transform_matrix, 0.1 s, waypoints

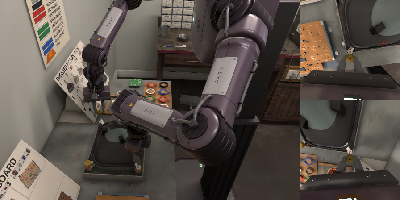R 516 -39 138, 0 -1 -100, 98 18 0, 24. L 337 223 138, -1 0 -100, -33 -95 1, 22. Base. Camera 322 775 834, -3 -79 -61, -100 3 2
right matrix: -0.185 0.983 0.004 0.516 0.983 0.185 -0.008 -0.039 -0.009 0.002 -1.000 0.138; gripper: 0.024
left matrix: 0.945 -0.326 -0.008 0.337 -0.326 -0.945 -0.004 0.223 -0.006 0.006 -1.000 0.138; gripper: 0.022
base: 0.000 0.000 0.000

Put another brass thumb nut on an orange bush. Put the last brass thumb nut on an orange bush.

right matrix: -0.185 0.983 0.004 0.516 0.983 0.185 -0.008 -0.039 -0.008 0.002 -1.000 0.136; gripper: 0.014
left matrix: 0.945 -0.326 -0.008 0.336 -0.326 -0.945 -0.003 0.222 -0.006 0.006 -1.000 0.136; gripper: 0.015
